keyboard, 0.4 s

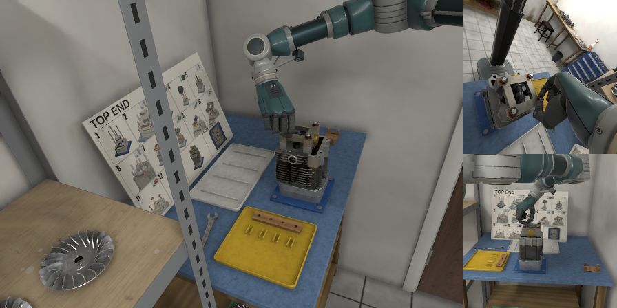R 88 444 708, 3 100 -4, 27 -5 -96, 2, tips 17 34 106, 19 58 107, 6 43 69, -9 40 62, -21 39 56. Base. Camera 1443, -6 57 82, 99 10 0

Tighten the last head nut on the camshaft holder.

> a2 w3 i1 e48 x2 thumb 1 3 -2 index 0 -3 -2 middle 0 0 -3 ring 0 0 -4 little 0 0 -2
